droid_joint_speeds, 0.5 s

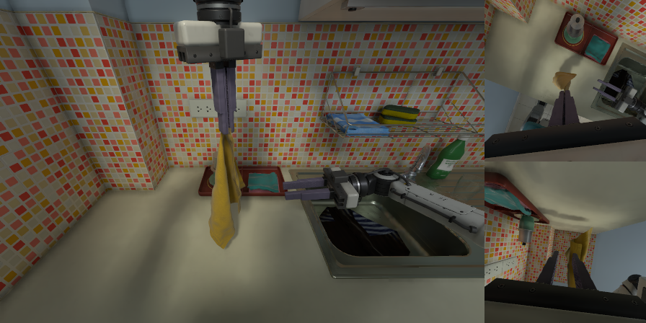R joints 67 49 -76 68 -20 67 -95, 558 -137 151, 7 98 -18, -100 8 1, 35. L joints 134 3 -110 53 -48 101 79, 500 32 373, 7 -1 -100, 53 -85 4, 2. Torso joints 406. Base. Head 0 32. Camera 160 0 498, 85 0 -52, 0 -100 0

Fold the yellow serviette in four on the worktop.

[0.12, -0.49, 0.04, -0.49, 0.01, 0.38, 0.00, 0.73, 0.00, 0.00, 0.00, 0.00, 0.00, 0.00, 0.00, 0.98, 0.000, 0.000, 0.000, 0.000, 0.00, 0.00]
